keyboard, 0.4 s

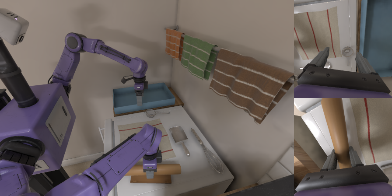R -2 575 299, 0 100 0, -2 0 100, 39. L -50 470 673, 0 100 0, 6 0 100, 84. Base. Camera 644, -1 57 82, 100 2 0

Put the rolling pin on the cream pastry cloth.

R> r5 w24 q15 x10 L> d13 f11 w2 e10 x8
